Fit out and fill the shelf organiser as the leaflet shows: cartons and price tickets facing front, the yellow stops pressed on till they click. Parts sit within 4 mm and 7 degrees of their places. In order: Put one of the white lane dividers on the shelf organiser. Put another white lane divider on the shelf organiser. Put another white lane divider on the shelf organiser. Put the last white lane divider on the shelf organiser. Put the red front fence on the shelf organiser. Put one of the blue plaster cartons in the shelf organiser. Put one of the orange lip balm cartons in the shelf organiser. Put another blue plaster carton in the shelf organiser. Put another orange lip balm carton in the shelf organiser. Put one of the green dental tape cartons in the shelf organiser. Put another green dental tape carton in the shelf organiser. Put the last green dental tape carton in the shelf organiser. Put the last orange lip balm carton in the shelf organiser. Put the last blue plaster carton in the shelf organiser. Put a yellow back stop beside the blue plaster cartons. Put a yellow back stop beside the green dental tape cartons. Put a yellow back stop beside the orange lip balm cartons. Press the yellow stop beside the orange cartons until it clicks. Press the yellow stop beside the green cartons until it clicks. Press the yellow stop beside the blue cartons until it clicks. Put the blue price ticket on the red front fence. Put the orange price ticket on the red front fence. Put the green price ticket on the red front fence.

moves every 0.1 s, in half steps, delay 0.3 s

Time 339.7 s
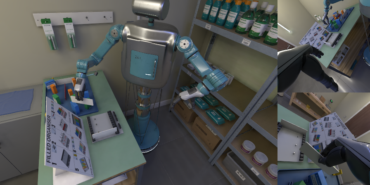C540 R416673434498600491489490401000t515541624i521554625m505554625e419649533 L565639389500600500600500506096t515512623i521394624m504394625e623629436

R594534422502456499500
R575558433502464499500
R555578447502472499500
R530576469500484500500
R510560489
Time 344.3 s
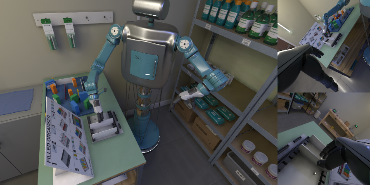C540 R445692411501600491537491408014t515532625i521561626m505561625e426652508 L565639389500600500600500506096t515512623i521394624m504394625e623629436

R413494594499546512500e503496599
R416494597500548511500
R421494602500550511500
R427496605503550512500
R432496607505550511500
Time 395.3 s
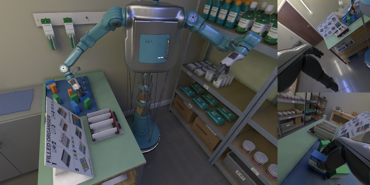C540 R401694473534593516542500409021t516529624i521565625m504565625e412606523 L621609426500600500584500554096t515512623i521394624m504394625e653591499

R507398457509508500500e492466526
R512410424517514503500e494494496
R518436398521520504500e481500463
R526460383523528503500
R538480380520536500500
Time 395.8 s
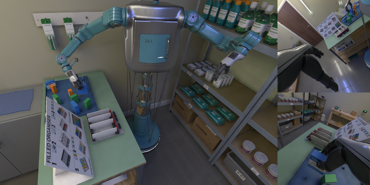C540 R402671467533592519538505408021t516529624i521565625m504565625e408595532 L621609426500600500584500554096t515512623i521394624m504394625e653591499

R548492386515542500500
R552498402511544500500
R554500416506544499500t499510498i500494499
R556500429502544499500
R555500442497544499500
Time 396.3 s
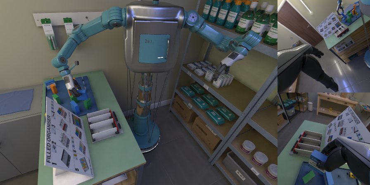C540 R411663437539589525509523403021t516529624i521565625m504565625e402594517 L621609426500600500584500554096t515512623i521394624m504394625e653591499

R557502450496542500500
R560502458495542502500
R563502460493546503500
R566502461492548506500
R569504464493550508500
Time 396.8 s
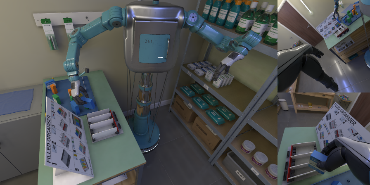C540 R426664420545589509472524407022t515528624i521565625m504565625e401597509 L621609426500600500584500554096t515512623i521394624m504394625e653591499

R574506469491552509500
R575512473490552511500
R576518474491550513500
R576528479491550515500
R571538483494546516500e619548473
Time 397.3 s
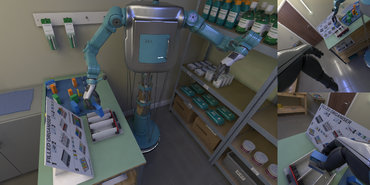C540 R445665409538591483432515428022t514528624i521565625m504565625e419618507 L621609426500600500584500554096t515512623i521394624m504394625e653591499

R552544490495532513500e584526477
R529546496497518508500e541512484
R511532500499508503500e512504492
Re500500496
Rt502510498
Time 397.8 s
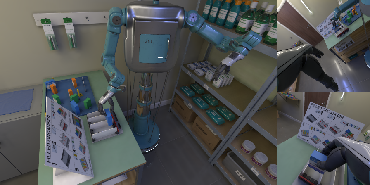C540 R461674404517593466409502458022t514528624i521565625m504565625e449633500 L621609426500600500584500554096t515512623i521394624m504394625e653591499

hold
R501504502
R501524502500498500500
R503548503
R503562503500498500500
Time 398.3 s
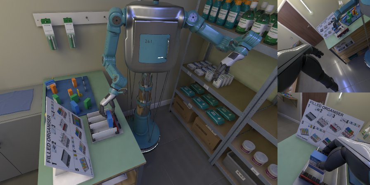C540 R462677404516593466408501460022t515528625i521565625m504565625e450634499 L621609426500600500584500554096t515512623i521394624m504394625e653591499

R502564504
R503548503
R503528503
R503512503t500511497m500496499
R501504502
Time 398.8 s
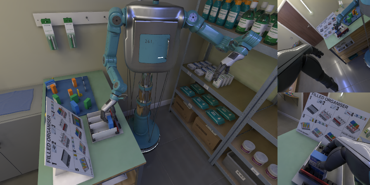C540 R463690405516593466409501459022t516528625i521565625m504564625e452634499 L621609426500600500584500554096t515512623i521394624m504394625e653592499

hold
hold
hold
hold
Rt500505499i500497499m500497499
Rt500499500i500499500m500499500
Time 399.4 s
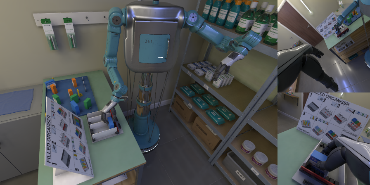C540 R463693405516593466409501459021t515529624i521565625m504565626e453634499 L621609426500600500584500554096t515512623i521394624m504394625e653591499

Ri500501500m500501500
Rt500499500i500502500m500502500
Rt500499500i500503500m500503500
Rt500498500i500503500m500503500
Rt500497500i500503500m500503500
Ri500501500
hold
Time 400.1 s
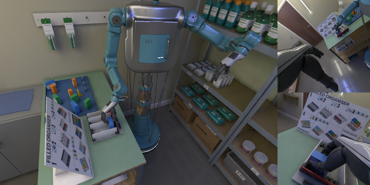C540 R463693405516593466409501459026t515526625i521567625m504567626e453634499 L621609426500600500584500554096t515512623i521394624m504394625e653592499

Rm500501500
R500490500
R500474500i500501500e489498500
R483462512504510500500
R457462535511530504500
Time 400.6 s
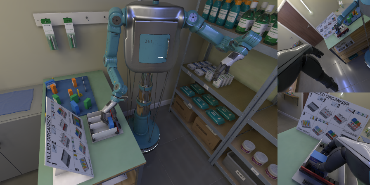C540 R463693405516593466409501459031t515524625i521569625m504570626e453634499 L621609426500600500584500554096t515512623i521394624m504394625e653592499

R431472557516548506500e491498509
R412486573523560507500e486496504
R397494579527564506500e493498503
R394498581528562503500
R395500583528558498500
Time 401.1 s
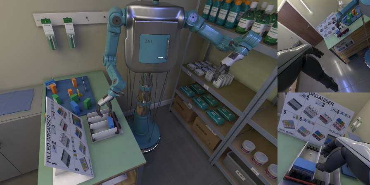C540 R452684414506596471401501483032t515524625i521570625m504570626e451634501 L621609426500600500584500554096t515512623i521394624m504394625e653592499

R393500583529554496500
R391500584528550494500
R391500584525546491500
R391500584524542489500
R391500584523538487500
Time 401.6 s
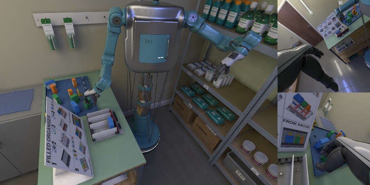C540 R424684437498600496407500536032t515524625i521570625m504570626e449633503 L621609426500600500584500554096t515512623i521394624m504394625e653591499

R391500584522534486500
R391500584520530482500
R390500582519526483500
R394500581517522484500
R412506568513516485500
